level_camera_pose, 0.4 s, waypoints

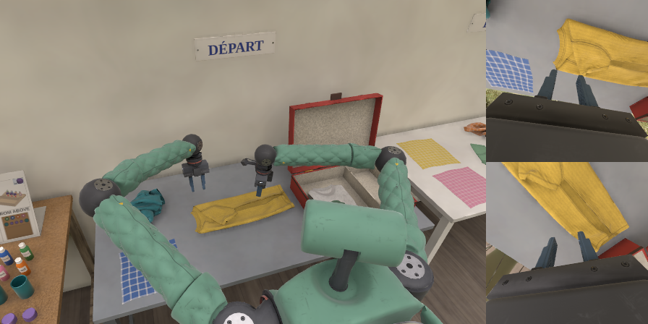R 88 1008 1078, -6 99 9, 18 -8 98, 41. L -186 1016 1097, 8 97 -24, 95 0 32, 38. Base. Camera 1192, 1 62 78, 100 -1 0
R522752520494599509518492598041 L453754524508597476595500532038 B500500500

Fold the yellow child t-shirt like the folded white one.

R497758507491597525561486578041 L451765532512593465595500532039
